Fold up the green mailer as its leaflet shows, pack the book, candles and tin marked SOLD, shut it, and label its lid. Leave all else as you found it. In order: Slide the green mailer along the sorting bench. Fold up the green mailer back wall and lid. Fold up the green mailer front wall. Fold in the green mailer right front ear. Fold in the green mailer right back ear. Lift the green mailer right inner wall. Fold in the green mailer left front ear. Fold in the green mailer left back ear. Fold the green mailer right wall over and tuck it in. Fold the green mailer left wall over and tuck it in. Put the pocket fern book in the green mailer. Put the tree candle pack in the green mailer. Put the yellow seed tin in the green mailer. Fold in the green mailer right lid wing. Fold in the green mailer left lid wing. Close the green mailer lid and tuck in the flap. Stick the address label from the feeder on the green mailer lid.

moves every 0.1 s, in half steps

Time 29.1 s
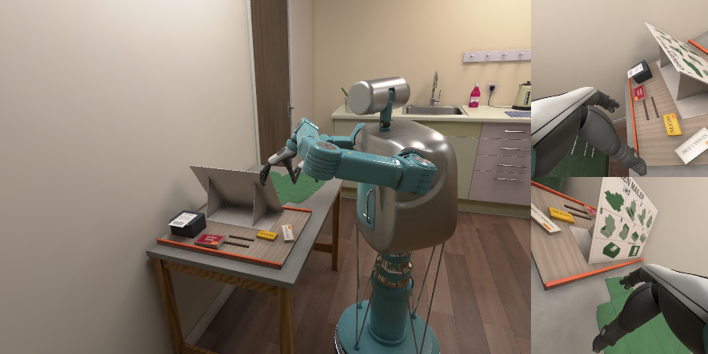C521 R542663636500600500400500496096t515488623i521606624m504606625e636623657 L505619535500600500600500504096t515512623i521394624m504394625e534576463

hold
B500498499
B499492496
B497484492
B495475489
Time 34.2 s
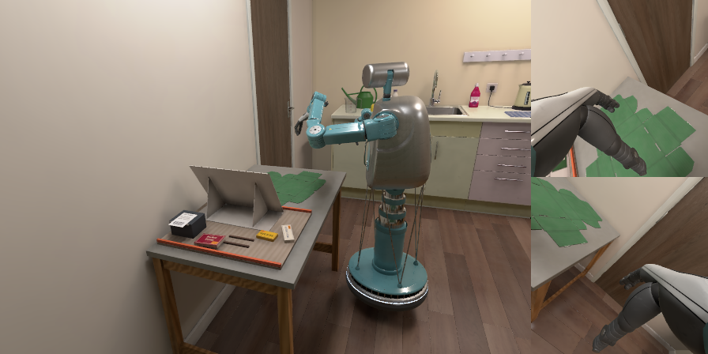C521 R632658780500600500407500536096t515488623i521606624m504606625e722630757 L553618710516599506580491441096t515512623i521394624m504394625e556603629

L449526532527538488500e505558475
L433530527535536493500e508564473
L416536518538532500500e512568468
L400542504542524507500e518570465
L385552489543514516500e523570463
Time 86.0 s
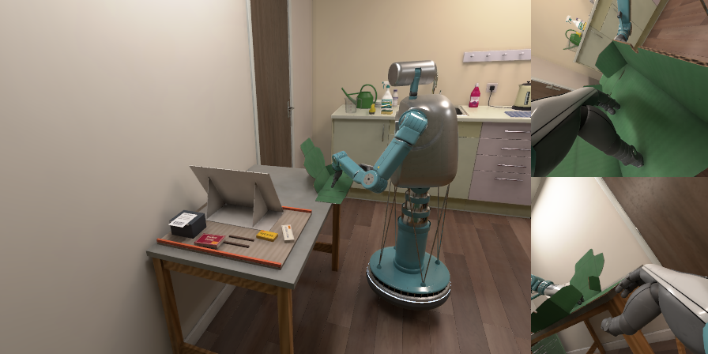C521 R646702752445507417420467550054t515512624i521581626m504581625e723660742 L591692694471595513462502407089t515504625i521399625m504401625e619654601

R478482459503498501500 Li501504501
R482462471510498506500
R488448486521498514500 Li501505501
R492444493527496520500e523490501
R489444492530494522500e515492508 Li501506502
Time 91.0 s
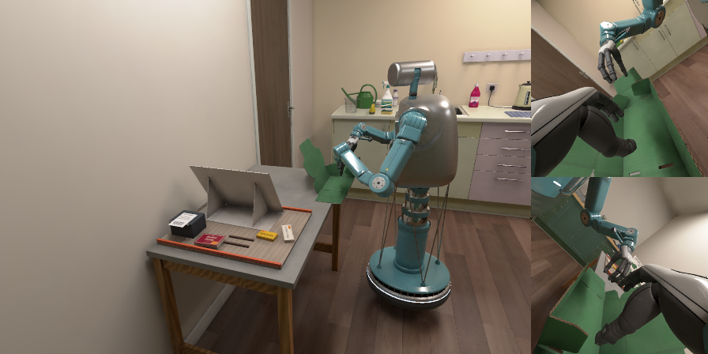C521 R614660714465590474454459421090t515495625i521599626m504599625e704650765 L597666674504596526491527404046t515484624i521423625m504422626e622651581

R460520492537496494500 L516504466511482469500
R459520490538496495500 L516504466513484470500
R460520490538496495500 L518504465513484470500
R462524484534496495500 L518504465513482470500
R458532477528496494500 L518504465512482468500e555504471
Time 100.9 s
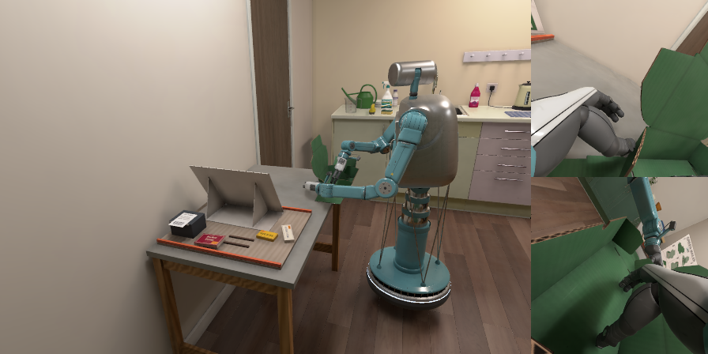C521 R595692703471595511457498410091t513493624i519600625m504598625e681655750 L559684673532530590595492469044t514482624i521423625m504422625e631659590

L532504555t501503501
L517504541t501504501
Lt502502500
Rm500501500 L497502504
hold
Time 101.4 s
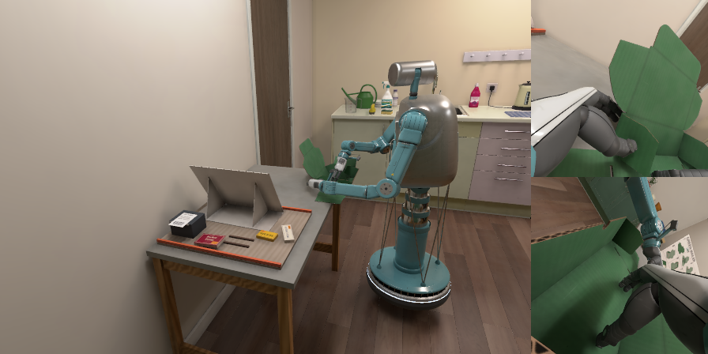C521 R595692703471595511457498410091t513493624i519599625m504598625e681655750 L565684682532529590595492469047t515485625i521423625m504422625e633660593

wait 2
Lt500499500
hold
L496502502
hold
Lt500499500
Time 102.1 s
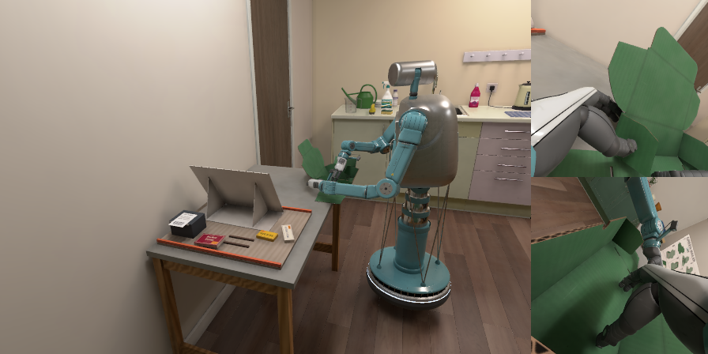C521 R595692703471595511457498410091t513493624i519599625m504599625e681655750 L565684682532529590595492469047t515485624i521423625m504422625e633660593

hold
L502504504499498498500t500494500i500505500m500506500
L508504507499496498500t500489500i500510500m500511500
L515502510499494498500t500496500i500511500m500512500
L518500513501494497500t500501500i500502500m500501500
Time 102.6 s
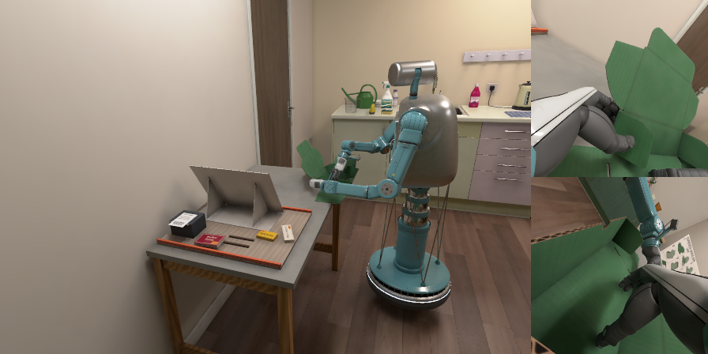C521 R595692703471595511457498410091t513493624i519599625m504599625e681655750 L567684683530530591595491471030t515477624i521431625m504432625e634661592

L518502513500494496500t500497499i500499499m500497499
L517504514498494496500t501494498m500496499
L517502514499494498500t500490498i500505499m500503499
L518500513501494497500i500507499
L518500513500494496500i500508499
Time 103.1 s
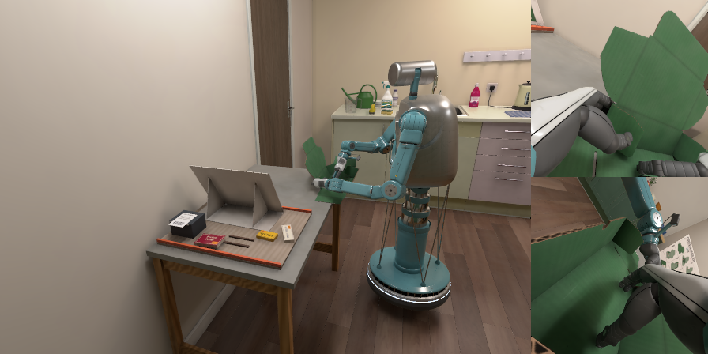C521 R595692703471595511457498410091t513493624i519599625m504599625e681655750 L571684686526529592597489477024t515471623i521432624m504432624e639662592

L517502514498494496500t501496500i500507499m500502500
L508502498499494498500t501496500i500506499m500502500
L492502472t501494499i500506499m500503500
L477502449t501493498i500507498m500504499
L467502434t501492498i499508498m500505499
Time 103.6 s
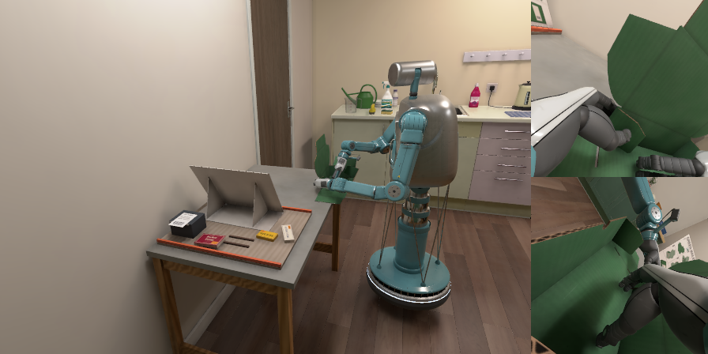C521 R595692703471595511457498410091t513493624i519600625m504599625e681655750 L572684682523529593597487480013t516465622i521438624m504436624e642662589

L463500427t500496499
L464498424t500496499i500507498m500504499
L466494423t500499500i500501500m500501500
L470490423t500498500m500501500
L479492443t499508503i500492503m500497502
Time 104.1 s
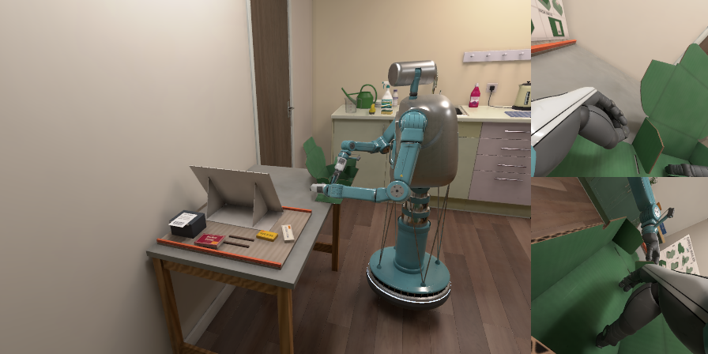C521 R595692703471595511457498410091t513493624i519600625m504599625e681655750 L564683663523529593597487480003t516460621i521444622m504440623e639658578

L489496476t499510503
Lt499508503
hold
R498502501500500500500 L498502501
hold
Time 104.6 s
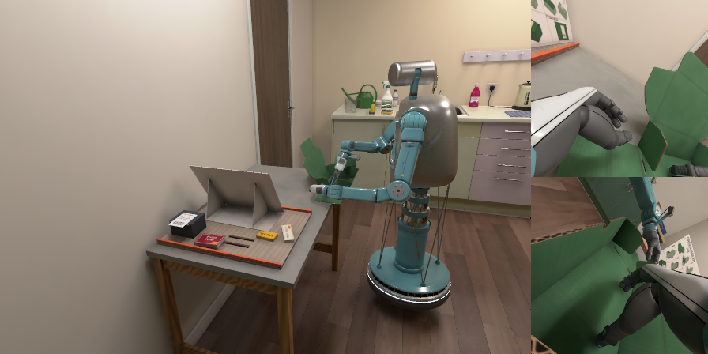C521 R595692703471595512457498410091t513494624i520600625m504599625e681655750 L562682658523529593597487480017t515469625i521437625m504437625e639657577

hold
hold
hold
R501514502501500497500 L499500494
R502524504 L499498489
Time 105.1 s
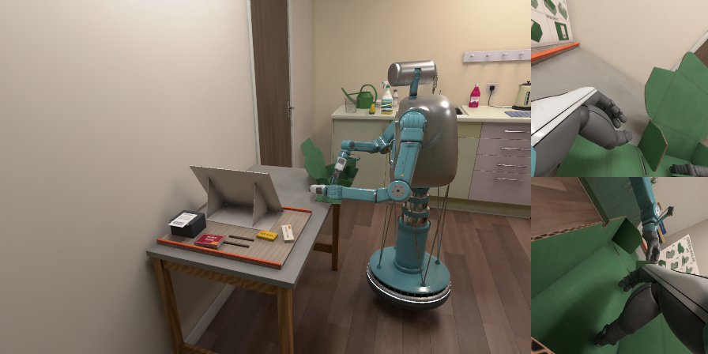C521 R595692703471595512457498410091t514493624i521600626m504599625e680655750 L562682658523529593597487480017t515469625i521437625m504437625e639657576

R505526504503500496500 L498500492499500498500
hold
hold
hold
L506484494496504514500t500503500i500498500m500497500
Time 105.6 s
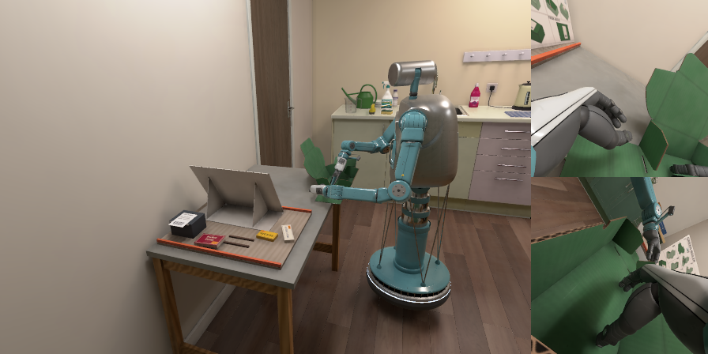C521 R595692703471595512457498410091t513494624i520600625m504599625e681655750 L562682657523529593597486480017t515469625i521437625m504437625e639657576

L515468490491510530500t500508500i500492500m500492500
L521464489489512535500t500514500i500487500m500487500
L526466489488512533500t500516500i500484500m500485500
L538474491482508526500m500489500
L552482495474504519500
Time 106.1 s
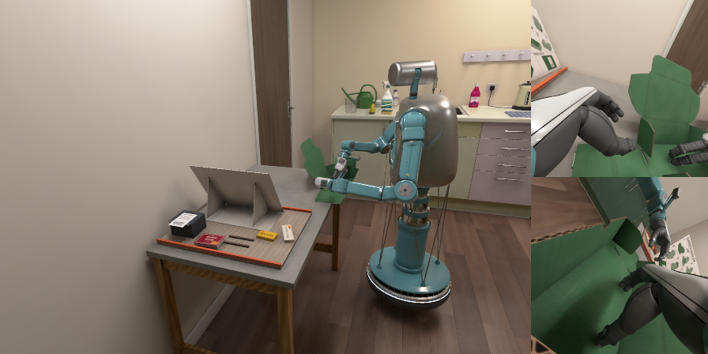C521 R595692703471595512457498410091t513494624i520600625m504599625e681655750 L569674653520546586595510472049t515485625i521421625m504421625e644654568

L567490502468500513500
L575496505467498511500e549494476
L574498506467496511500
L565500503469496510500
L541500501480496506500
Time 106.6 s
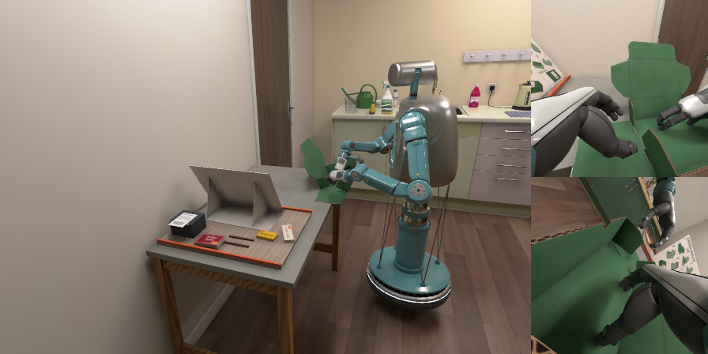C521 R595692703471595512457498410091t513494624i520600625m504599625e681655750 L586673654513569571595512471053t515487625i521419625m504419625e657652563

L519502501490498503500
L503502501496500500500
hold
hold
hold
Lt500502500i500497500m500499500
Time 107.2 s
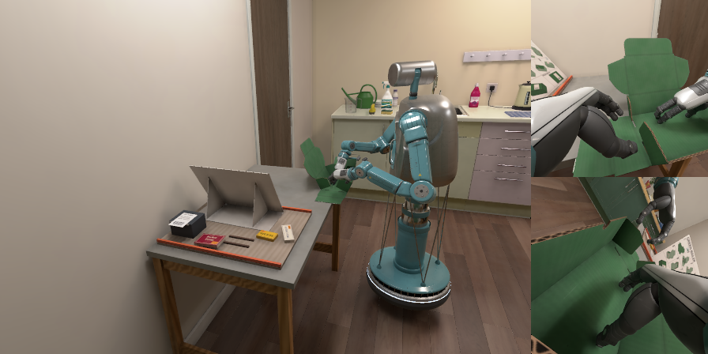C521 R595692703471595512457498410091t513494624i520600625m504599625e681655751 L591673653511574566595512471053t515487625i521419625m504419625e659653564

Lt500513500i500484498m500491499
Lt500530495i500471493m500476496
Lt500541486i500462486m500461488
Lt501535483i500467484m500463485
Lt499520486i500479488m500477489
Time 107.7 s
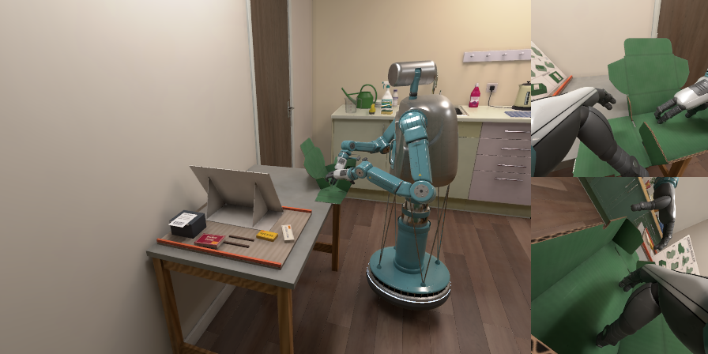C521 R595692703471595512457498410091t513494624i520600625m504599625e681655751 L591673653511574566595512471096t515528615i521379613m504382616e659653564

Lt500508492m500488493
Lt500503496
Lm500497498
L506506515t500498502i500501500m501500500
L517512541t500496503i500504502m500502501
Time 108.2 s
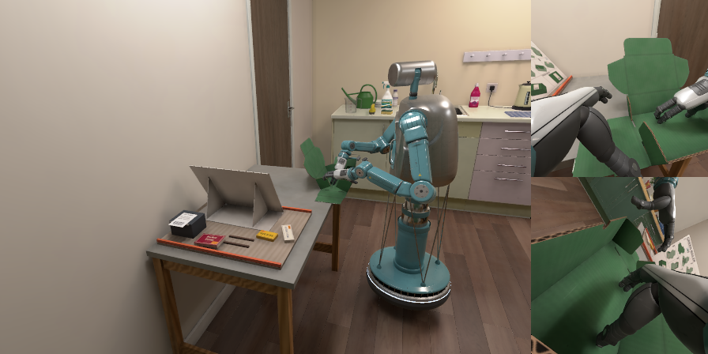C521 R595692703471595512457498410091t513494624i520600625m504599625e681655751 L591673654511575566595512471096t515536606i521370607m504370609e659654565

L522514558t500499502i500502502m500502502
L522516563t500499501i500501501m500501501
L511514553t500493505i500505503m500503501
L487508539t500499501i500500501m500500501
L469506526t500496503i500503502m500502501
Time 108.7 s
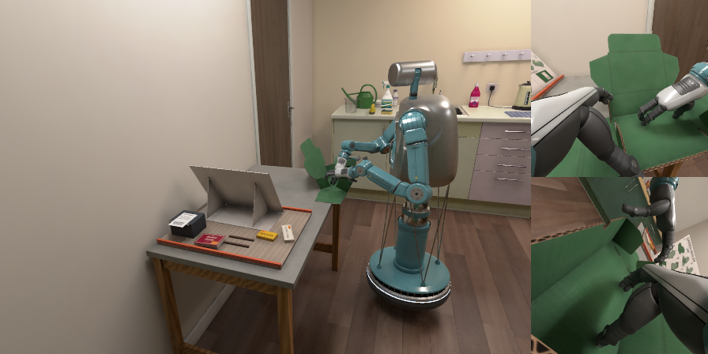C521 R595692703471595512457498410091t513494624i520600625m504599625e681655750 L594676668511575566595512471096t515530611i521375610m504373610e661661578

L465506519t500491506i500507504m500505503
L471512513t500490506
L483522507t499495503i500501501m500502501
L493526504t497495503
Lt497499501m500499500
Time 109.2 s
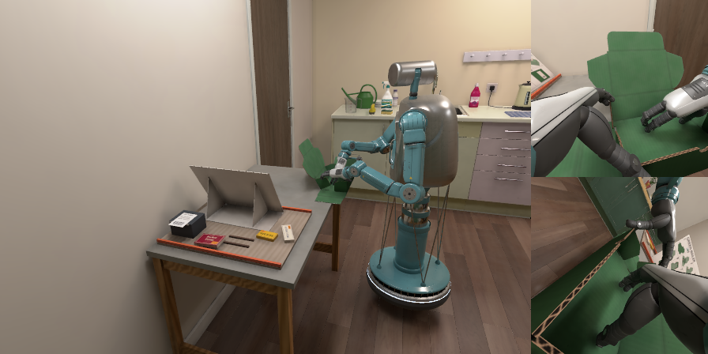C521 R595692703471595512457498410091t513494624i520600625m504599625e681655750 L589678671512574566595511471096t519529612i521379613m504376612e656662581

Lt497499500i500498499
Lt496500499
Lt496501499i500498499m500499500
L500510500t496498502i499500500m500501501
L501510497501498502500
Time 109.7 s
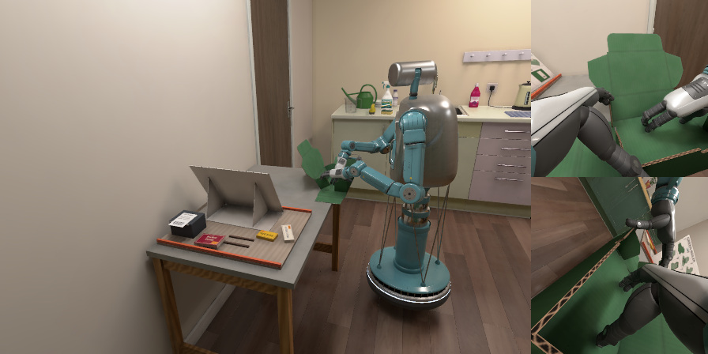C521 R595692703470595512457498410091t513494624i520600625m504599625e681655750 L589678671512574566595511471096t519531611i522377612m504375612e656662581

L501510497
L501510497t496497501
L503508496
L502508495
L502510495
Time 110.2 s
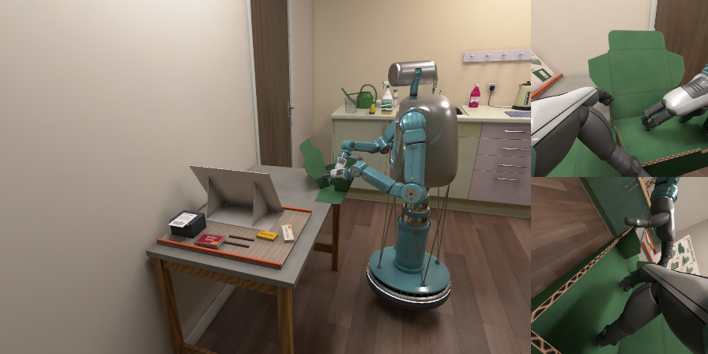C521 R595692703470595512457498410091t513494624i520600625m504599625e681655750 L590678670511574566595511472096t519530612i522377612m504376613e657662581

hold
L500508496
L500510496
L500510496
L502510495498500501500
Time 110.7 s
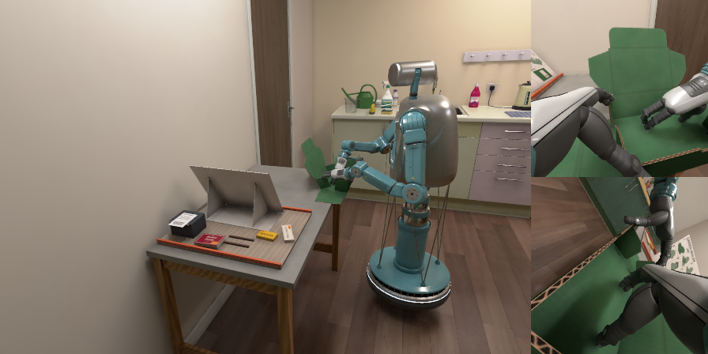C521 R595692703470595512457498410091t513494624i520600625m504599625e681655750 L591678670511574566595511472096t519530612i521377612m504376613e658662580

hold
L500510496500500500500
L500510496
L499510494500500500500
L499510494
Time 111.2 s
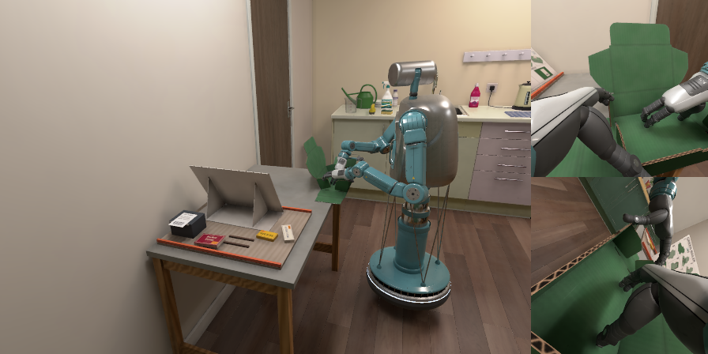C521 R595692703470595512457498410091t513494624i520600625m504599625e681655750 L591679669512574566596509472096t520530612i522377612m504376613e659661580

hold
hold
hold
Lt489498502i500504503m500503504
Lt489496503
Li500503503
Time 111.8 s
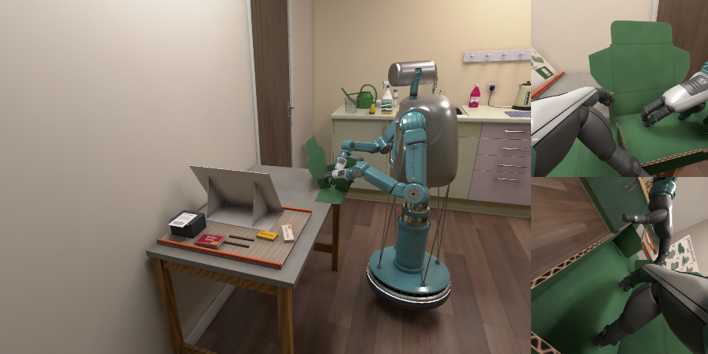C521 R595692703470595512457498410091t513494624i520600625m504599625e681655750 L592679669511574566596509473096t517530613i522379614m504377616e659661580

Lt492495503i499500500m501501501
Lt500499501
Lt497498502i499498499
Lt496497502
Lt495495502i499499500
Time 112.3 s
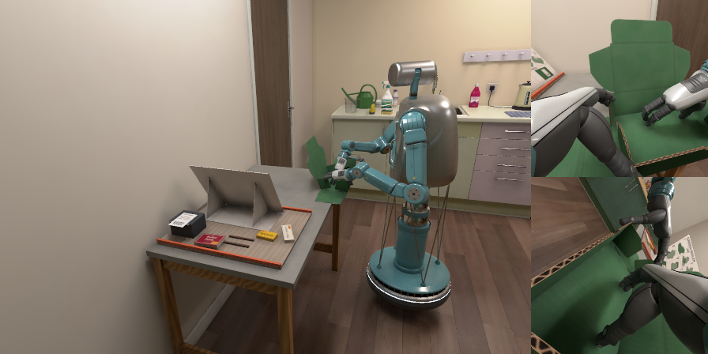C521 R595692703471595512457498410091t513494624i520600625m504599625e681655751 L592679668511574566596510472096t508526616i523379614m504377616e659661579

Lt497496501
Lt495495501
Lt495495501
hold
Lt490500498i499504503m500504504
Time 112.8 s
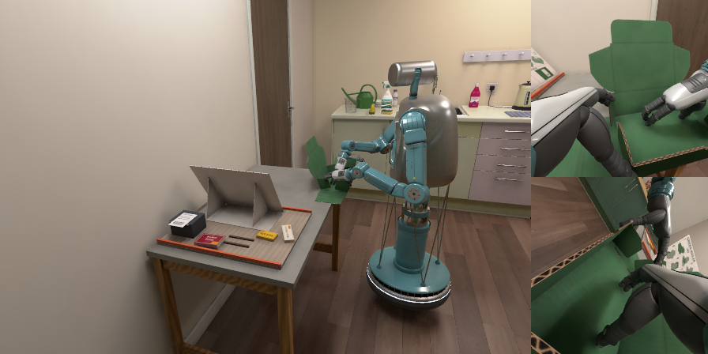C521 R595692703471595512457498410091t513494624i520600625m504599625e681655751 L592680668511574566596510472096t501520617i523379615m504377616e659661579

Lt492495501m500507504
Lm500506503
Lt498496501i498500500m500503501
Lt499499500i499498499m501500500
Lt497498500i499497499
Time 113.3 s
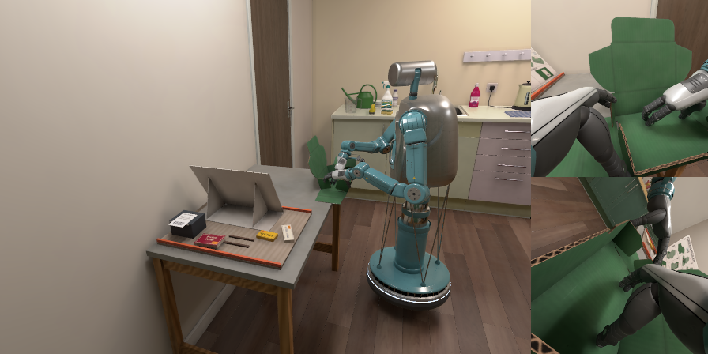C521 R595692703471595512457498410091t513494624i520600625m504599625e681655751 L592679668511574566596511472096t492516617i523382617m503380619e659661579

Lt496497500
Li498499500m501502501
Li498501500
hold
Lm501502501
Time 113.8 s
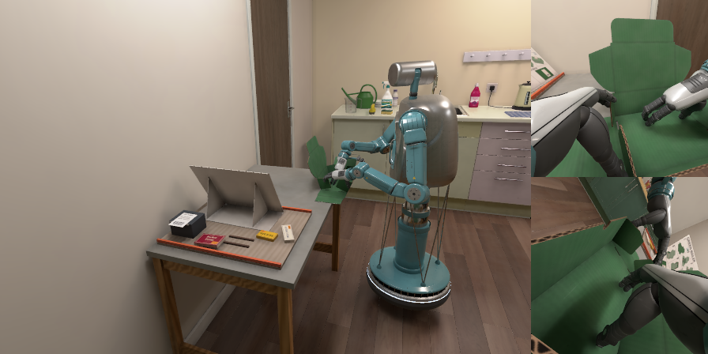C521 R595692703471595512457498410091t513494624i520600625m504599625e681655751 L591679668511574566596510472096t488514617i524381617m504379619e659661579

Li498499500
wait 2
L504506498499504498500
L506508494499508498500i498500499m501501500
L507510492502510499500
L507512492502510499500
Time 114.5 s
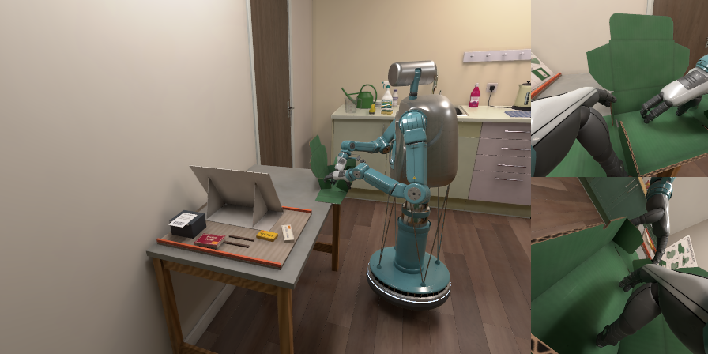C521 R595692703471595512457498410091t513494624i520600625m504599625e681655751 L593680667513574566594511468096t488514617i524381617m504378618e658660576

L507512492499510498500m501503501
L506512494499510498500
L503510496499508498500
L504508498499506498500i498499500m501504502
L502508499
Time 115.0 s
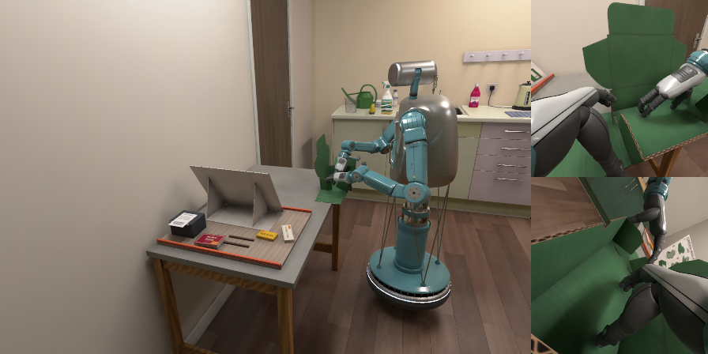C521 R595692703471595512457498410091t513494624i520600625m504599625e681655751 L595682665517574565592512462096t488514617i524382617m503378618e656657571

hold
hold
Lt508509499i498498499
Lt508512497
Lt508511498m501504502
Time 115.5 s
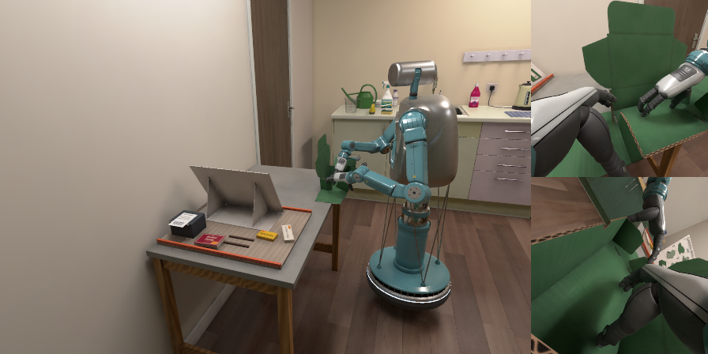C521 R595692703470595512457498410091t513494624i520600625m504599625e681655751 L595682665517574565591512461096t494520616i524381617m503378618e656657570

Lt509507499
Lt508505500
Lt507506499
Lt509507498
Lt510509497
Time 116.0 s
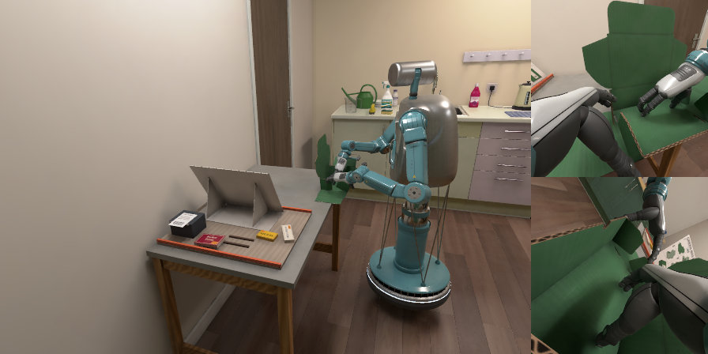C521 R595692703470595512457498410091t513494624i520600625m504599625e681655751 L595682665517574565591512461096t507522618i524381617m503378618e656657570

Lt508507497
Lt509506497
Lt507505497
Lt505502499m502504501
L499504503
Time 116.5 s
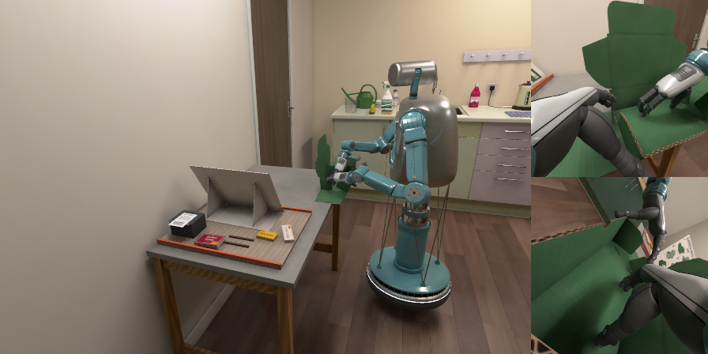C521 R595692703470595512457498410091t513494624i520600625m504599625e681655751 L595682665517574565591512461096t520529615i524381617m503378618e656657570

L503504505498494496500
L506504508498488496500
L507504510500486496500
L505504509500488496500
L503504505498492496500
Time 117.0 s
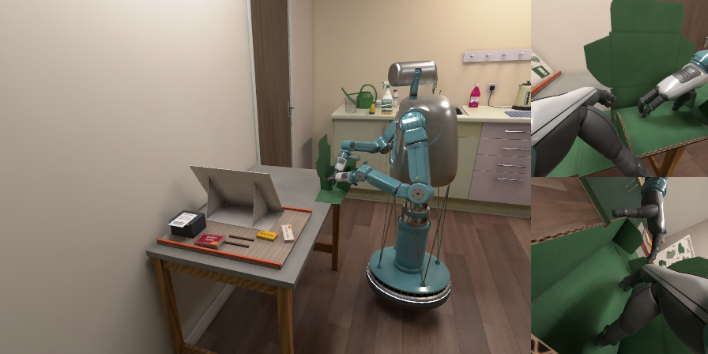C521 R595692703471595512457498410091t513494624i520600625m504599625e681655751 L596682667513574566595511470096t520529615i525381617m503378618e663660575

Lt503499501
Lt504499501
Lt504500500
Lt504498501
Lt504489504
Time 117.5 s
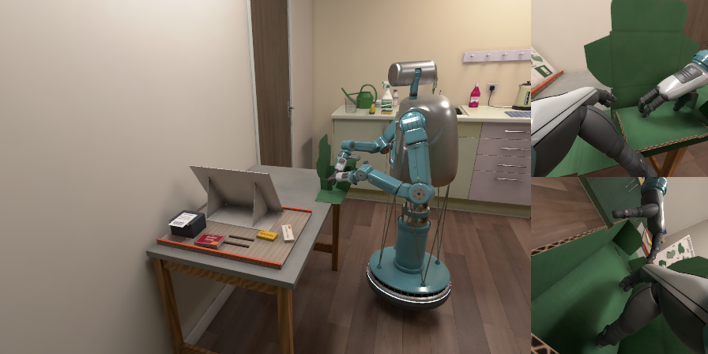C521 R595692703471595512457498410091t513494624i520600625m504599625e681655751 L596682667512575566595510471096t524526617i525381617m503378618e664660577

Lt504488505m502503501
Lt503484505
Lt499486504
Lt498491502
Lt497497501
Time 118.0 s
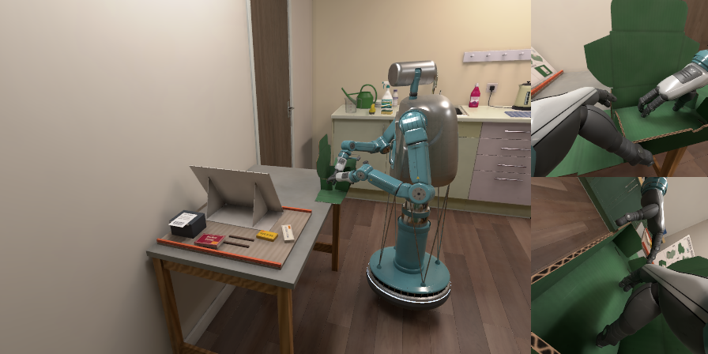C521 R595692703471595512457498410091t513494624i520600625m504599625e681655751 L596682667512575565595510471096t528508623i525380617m503378618e664660577

Lt498502500i497499499
Lt500501500i498498499m503502501
hold
hold
Lt494503499
Lt488501500
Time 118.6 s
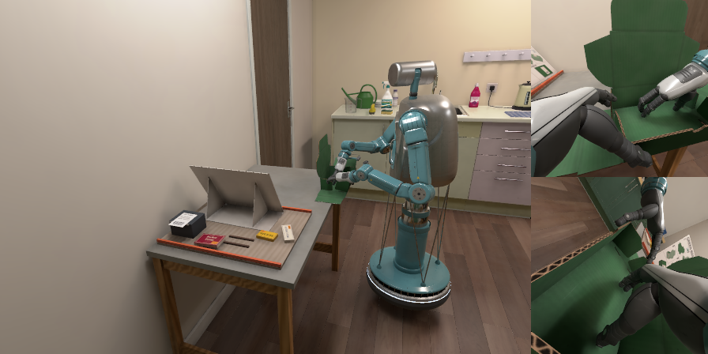C521 R595692703470595512457498410091t513494624i520600625m504599625e681655751 L597682667512575565595510471096t524510623i525380617m504378618e664660577

Lt488500500
Lt489499500
Lt498500500
Lt503500500
Lt506500500
Lt508501500
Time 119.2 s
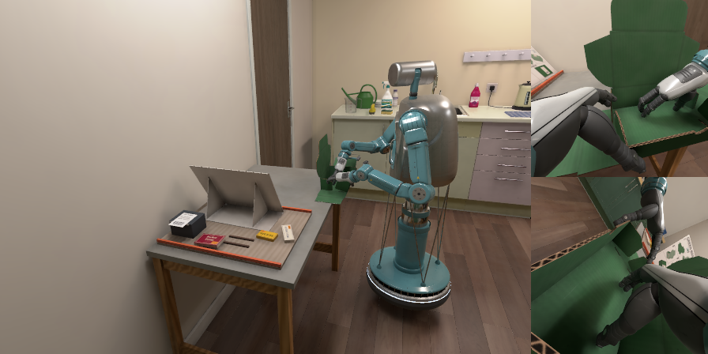C521 R595692703470595512457498410091t513494624i520600625m504599625e681655751 L596682667512575566595510471096t516510623i525380617m504378618e664660577

hold
Lt505500500
Lt504499500
Lt502498500
Lt507502499
Lt506501500
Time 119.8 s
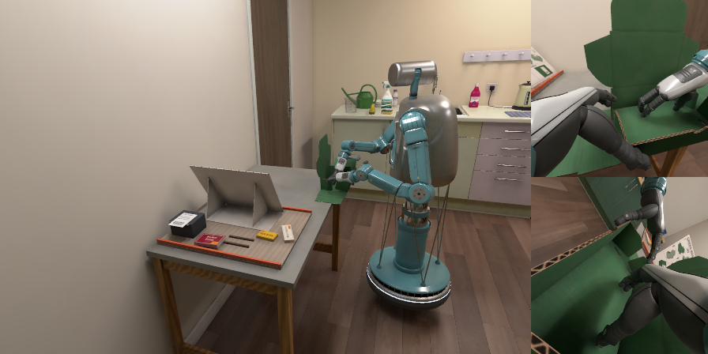C521 R595692703471595512457498410091t513494624i520600625m504599625e681655751 L597682667512575566595510471096t525512622i525380617m504378618e664660577

Lt504501500
Lt497498500
Lt490498501
Lt485498500m503502501
hold
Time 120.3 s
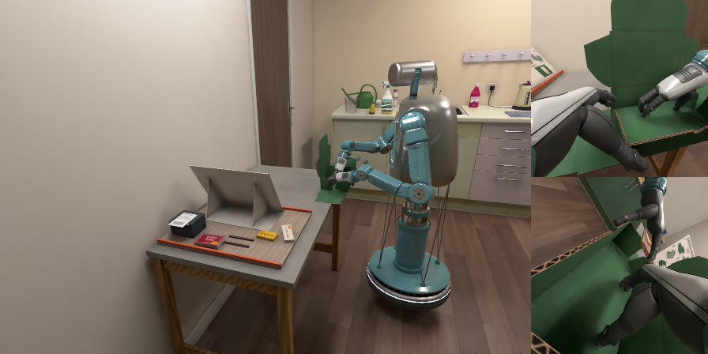C521 R595692703471595512457498410091t513494624i520600625m504599625e681655751 L597682667512575565595510471096t518512623i525380617m504378618e664660577

hold
Lt507501500
hold
Lt509501500
Lt507499500
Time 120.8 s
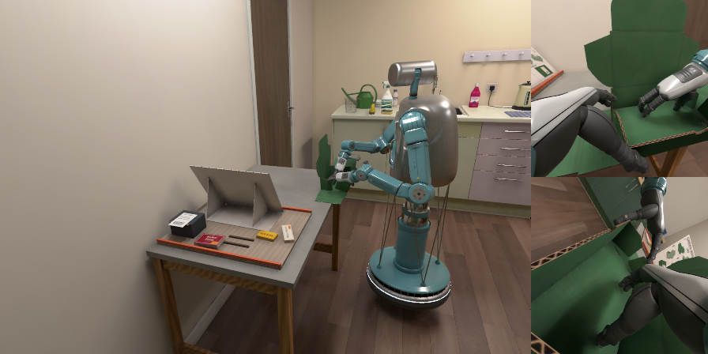C521 R595692703470595512457498410091t513494624i520600625m504599625e681655751 L596682667512575566595510471096t520512623i525380617m504378618e664660577

hold
hold
L499500507494492494500t500499501m503502501
L502496512487486489500t498498501
L502494512485484485500
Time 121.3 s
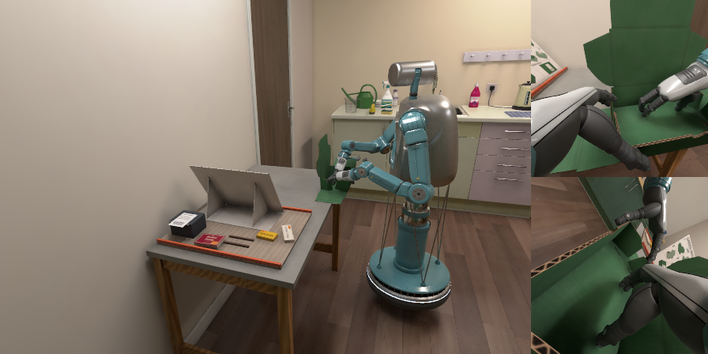C521 R595692703470595512457498410091t512494624i520600625m504599625e681655751 L597681668511577562597504477096t521511623i526380617m505377618e666662581

L501496511486484487500
L499498507491488491500t502500500
Le492502506
Lt503500500
Lt503500500
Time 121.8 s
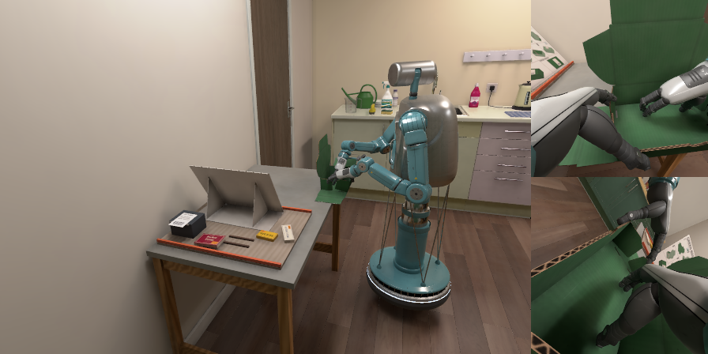C521 R595692703471595512457498410091t512494624i520600625m504599625e681655751 L597681669511580559599499484096t523511623i526380617m505376617e666664587

Lt502500500m501504502
Lt500501500
Lt502502499i496504503m498504504
Lt501500500i495504503m497504504
Lt499499500m497504504
Lt496499501i496502501m499504504
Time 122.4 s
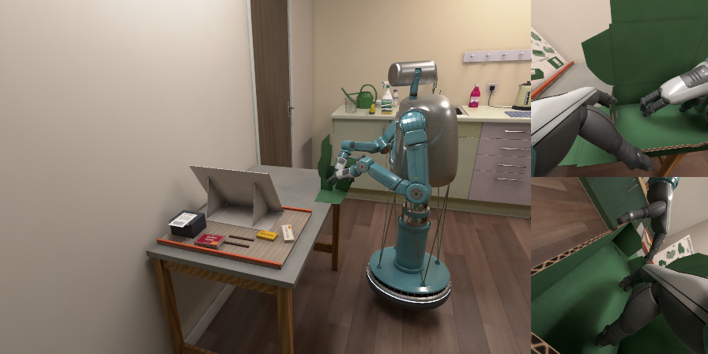C521 R595692703471595512457498410091t513494624i520600625m504599625e681655751 L597681669511580559599499484096t524512623i522384620m502379621e666663587

Lt496499500i497501500m501504503
Li497502501m504506504
Lt499499500m506510504
Li496501501m507511504
L499502503m506512504
Lm506511503
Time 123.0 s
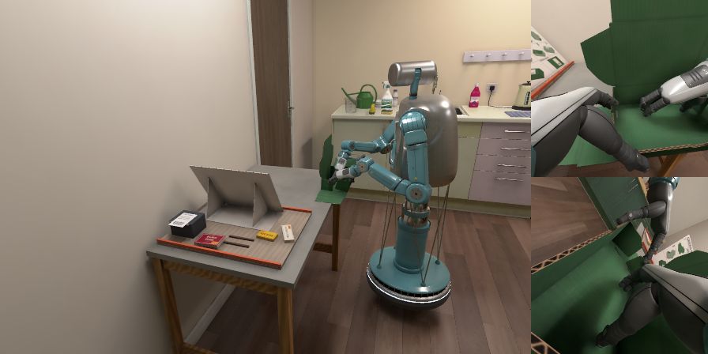C521 R595692703471595512457498410091t513494624i520600625m504599625e681655751 L597681669511580559599499484096t521512623i522390622m503382624e666664587

hold
hold
Lt508498501
Lt509497500
Lt506494501
Lt496495500
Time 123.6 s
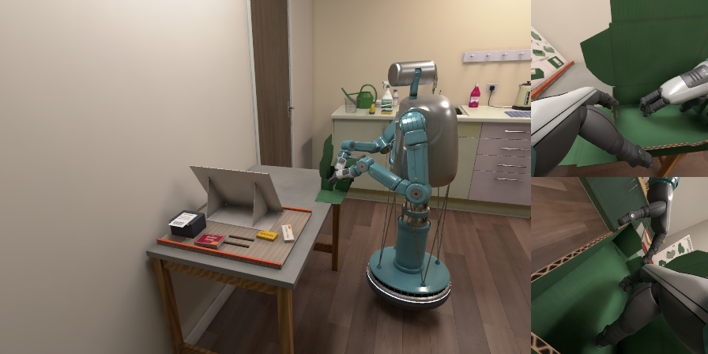C521 R595692703471595512457498410091t513494624i520600625m504599625e681655751 L597681669511580559599499484096t527509623i522390622m503382624e666664588

Lt489497500i496496498
L498502501t486499500i496495498m507509503
Lt494497501
Lt500496500m507509502
Lt507496500m506508502
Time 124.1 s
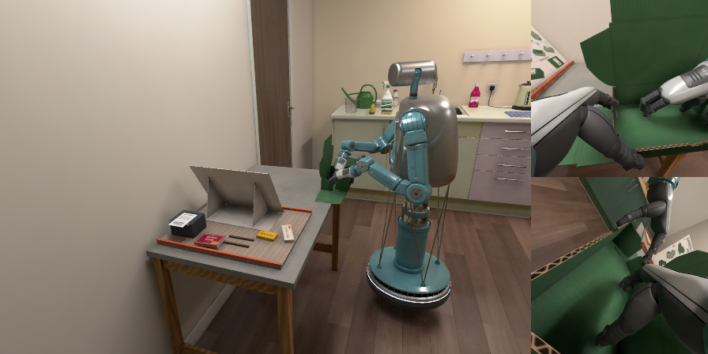C521 R595692703471595512457498410091t513494624i520600625m504599625e681655751 L597681669511580559599499484096t516506624i523390622m503382624e666664588

Lt509499500
Lt509501500
Lm506507502
Lt507492500
Lt504489501
